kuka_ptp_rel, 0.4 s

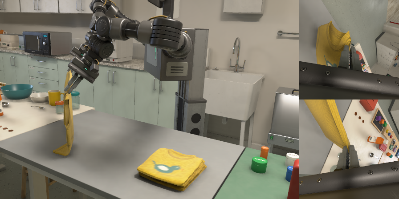R joints 124 0 -119 109 -63 -12 -73, 574 -35 1063, 60 1 -80, 80 0 60, 4. L joints 113 65 -104 117 -68 -18 50, 574 412 1063, 61 0 -79, 79 0 61, 4. Torso joints 734. Base. Camera 542 1487 1318, -25 -93 -27, -97 25 3

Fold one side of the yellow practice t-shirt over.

R: PTP_REL {A1 -2.25, A2 -1.80, A3 -0.28, A4 5.75, A5 -0.98, A6 -2.37, A7 6.99}
R: GRIP(5.7)
L: PTP_REL {A1 -2.18, A2 3.43, A3 -1.95, A4 6.61, A5 0.73, A6 -3.41, A7 2.42}
L: GRIP(5.7)
SET_torso({t1 -1.2})
